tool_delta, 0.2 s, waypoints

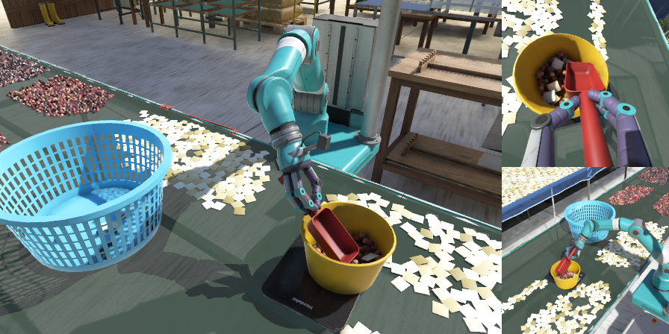R 111 449 546, 35 74 -58, -65 -25 -71, 10, tips 0 -12 121, 10 9 122, -10 16 122. Camera 608, -1 55 83, 100 2 0

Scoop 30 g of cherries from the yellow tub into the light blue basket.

R493494495491517510490t500524485i500488494m500472484
